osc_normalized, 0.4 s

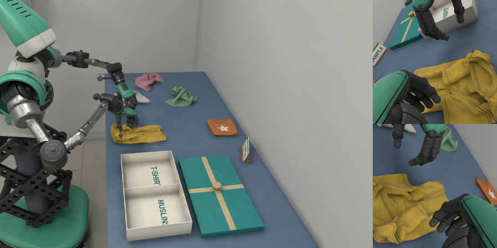R 467 -122 120, 0 1 -100, 71 71 1, 37, tips 15 21 124, 21 73 126, 4 73 125, -12 73 122, -28 75 109. L 476 67 114, 0 0 -100, -54 84 0, 37, tips 15 -21 124, 21 -73 125, 4 -73 125, -12 -74 122, -28 -75 109. Base. Camera 428 -1508 990, 21 83 -52, 98 -20 7

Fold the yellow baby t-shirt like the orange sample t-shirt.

[-0.041, 0.044, -0.053, -0.013, -0.004, -0.182, 0.22, 0.000, 0.000, 0.000, 0.000, 0.000, 0.000, 0.000, 0.000, 0.000, 0.000, 0.000, 0.000, 0.000, 0.000, 0.000, -0.128, -0.039, -0.062, 0.010, 0.014, 0.395, 0.23, 0.000, 0.000, 0.000, 0.000, 0.000, 0.000, 0.000, 0.000, 0.000, 0.000, 0.000, 0.000, 0.000, 0.000, 0.000, 0.000, 0.000, 0.000]
